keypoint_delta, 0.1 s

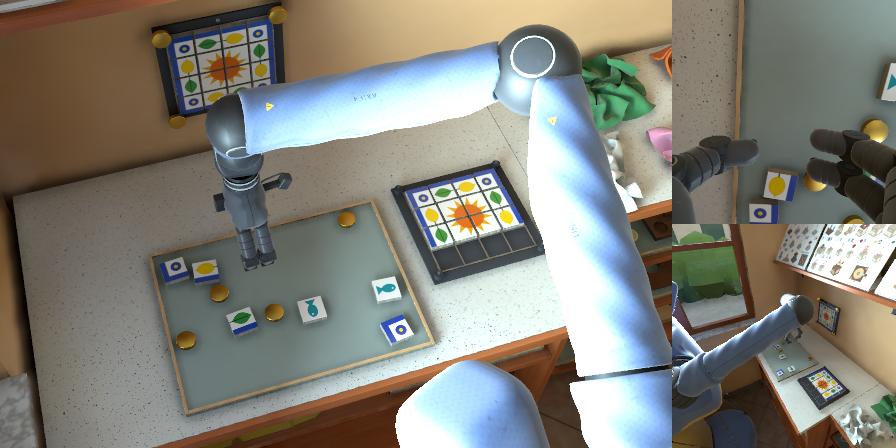R -141 1290 892, 0 100 1, 35 1 -94, 45, tips 0 -34 159, 15 33 160, -15 33 160. Base. Camera 1358, 1 81 59, 100 -1 0

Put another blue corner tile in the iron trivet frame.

R450503489496499504500499496t500500500i500500500m500500500
